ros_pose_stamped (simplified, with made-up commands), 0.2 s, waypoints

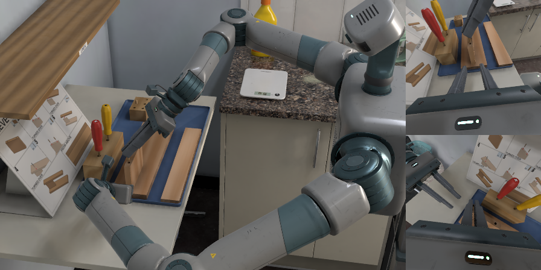R 700 -24 154, 63 32 -71, 46 -89 0, 6. L 695 60 84, 3 -82 -57, -100 -4 0, 40. Base. Camera 201 1258 1136, 17 -81 -56, -98 -21 0
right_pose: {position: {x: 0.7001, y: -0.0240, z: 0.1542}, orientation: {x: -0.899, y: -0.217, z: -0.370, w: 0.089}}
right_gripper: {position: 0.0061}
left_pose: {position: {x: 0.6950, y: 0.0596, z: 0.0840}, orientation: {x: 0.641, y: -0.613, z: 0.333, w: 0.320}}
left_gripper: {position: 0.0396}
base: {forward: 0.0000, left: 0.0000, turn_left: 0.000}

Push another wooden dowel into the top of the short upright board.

right_pose: {position: {x: 0.6992, y: -0.0244, z: 0.1502}, orientation: {x: -0.898, y: -0.215, z: -0.371, w: 0.094}}
right_gripper: {position: 0.0005}
left_pose: {position: {x: 0.6950, y: 0.0597, z: 0.0840}, orientation: {x: 0.641, y: -0.613, z: 0.333, w: 0.320}}
base: {forward: 0.0000, left: 0.0002, turn_left: 0.000}
